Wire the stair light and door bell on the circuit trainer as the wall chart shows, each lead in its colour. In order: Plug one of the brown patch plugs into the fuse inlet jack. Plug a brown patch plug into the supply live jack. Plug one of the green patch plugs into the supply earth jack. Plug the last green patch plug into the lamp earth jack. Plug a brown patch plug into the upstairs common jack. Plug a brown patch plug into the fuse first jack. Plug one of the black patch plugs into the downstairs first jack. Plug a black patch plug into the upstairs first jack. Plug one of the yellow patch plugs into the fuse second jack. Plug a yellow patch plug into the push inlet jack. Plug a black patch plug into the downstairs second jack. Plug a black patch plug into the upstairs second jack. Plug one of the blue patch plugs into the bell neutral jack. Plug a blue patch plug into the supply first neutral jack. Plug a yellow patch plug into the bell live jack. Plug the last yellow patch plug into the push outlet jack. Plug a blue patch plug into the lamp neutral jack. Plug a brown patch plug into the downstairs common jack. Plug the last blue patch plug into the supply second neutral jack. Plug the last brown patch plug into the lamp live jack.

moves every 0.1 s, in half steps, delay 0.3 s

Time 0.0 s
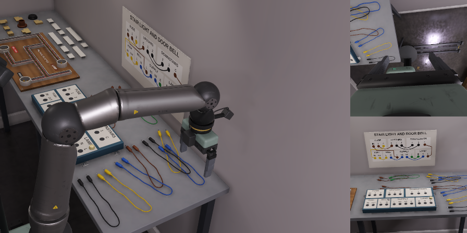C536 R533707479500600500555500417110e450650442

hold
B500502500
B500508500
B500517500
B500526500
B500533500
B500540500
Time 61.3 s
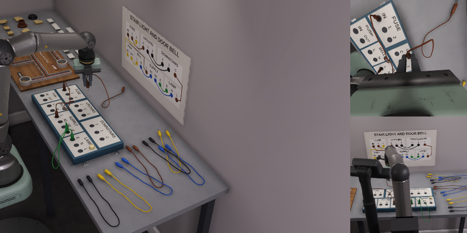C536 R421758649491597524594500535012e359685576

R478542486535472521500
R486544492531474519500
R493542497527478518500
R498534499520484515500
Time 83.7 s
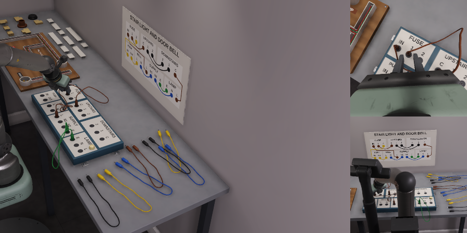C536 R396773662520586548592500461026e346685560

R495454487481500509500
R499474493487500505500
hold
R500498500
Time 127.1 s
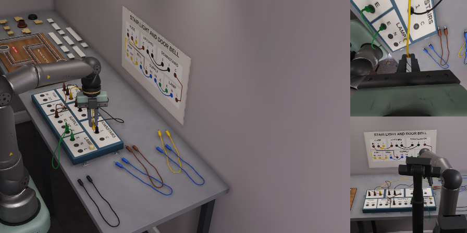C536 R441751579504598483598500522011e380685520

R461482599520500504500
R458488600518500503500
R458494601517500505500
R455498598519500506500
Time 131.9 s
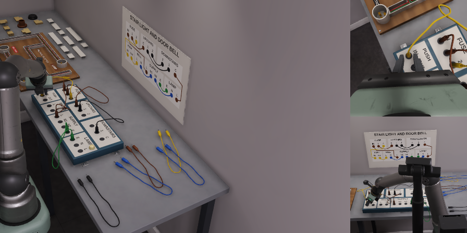C536 R370777657488585552598500522025e377688545

R541450422475544498500
R549460414470550500500
R551470409468554504500
R552478407469556507500
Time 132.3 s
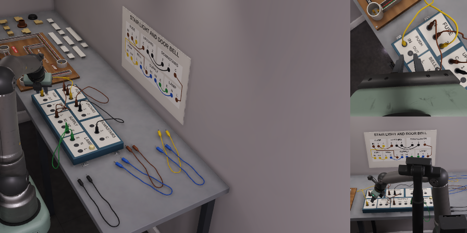C536 R377766643500591542600500499025e378686532

R551482404469554511500
R551488404470554514500
R551492404472554516500
R549494403473554519500
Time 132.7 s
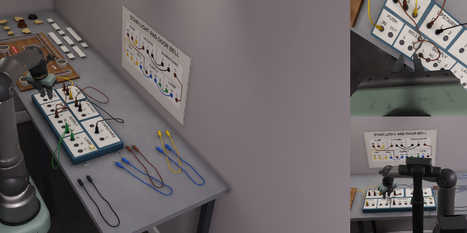C536 R388761623507598519591501460025e379685523

R551496404476554522500
R551498404477554523500
R551498404481554525500
R548498405484554528500
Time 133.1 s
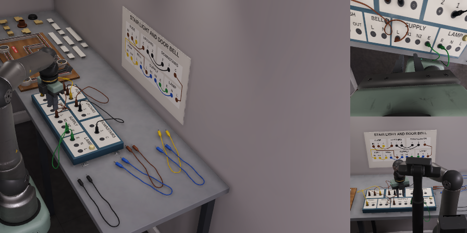C536 R399759602497600498567501426025e379685516

R549498408486552529500e502502475
R548500412488550528500
R546502415493548527500
R545504419495546526500
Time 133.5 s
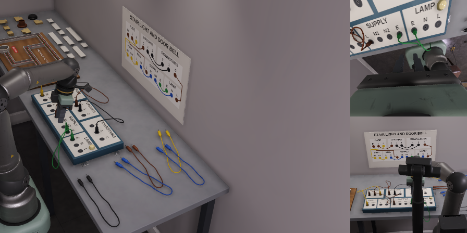C536 R410759581474596492532501405025e379686510

R542504425498544525500
R541504428501542524500
R540506430501540522500
R539508432504538521500
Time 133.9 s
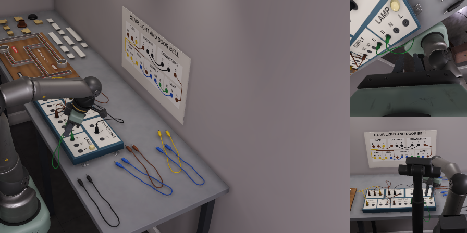C536 R420759563453588502496501400025e378686508

R537510433505538519500
R537514437505538519500
R536516439507536520500
R536520439510534517500
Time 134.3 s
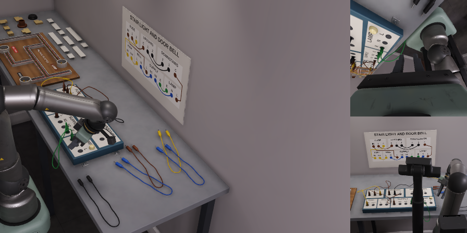C536 R429761547442579521466501406025e380686513

R534522440511536515500
R532528444511536515500e592520580
R532536449513534516500e612532575
R529544458514532514500
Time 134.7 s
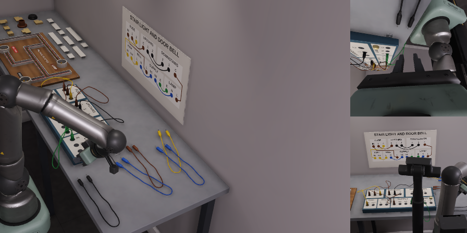C536 R437766532442566547438501421025e392686526

R518550466512530512500
R510542482510524508500
R505528493505514504500
R501514498501506503500
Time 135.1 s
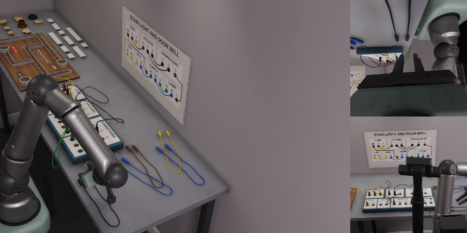C536 R443776524449555566421501439025e415694537

hold
hold
hold
R494506508
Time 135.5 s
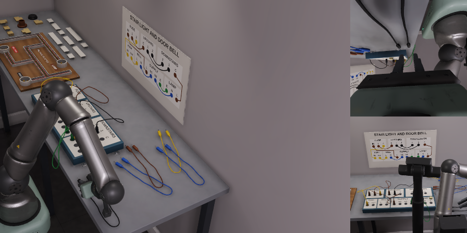C536 R443778523451553569418500442025e421696537

R489512517
R479522530
R473532539
R478536532
R486534518
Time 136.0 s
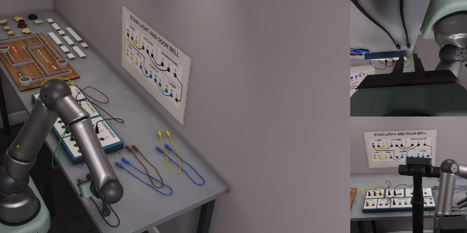C536 R441780526451553569418500442025e419696538

R494522508e512508512
R499512502e510506508
Re503502503
hold
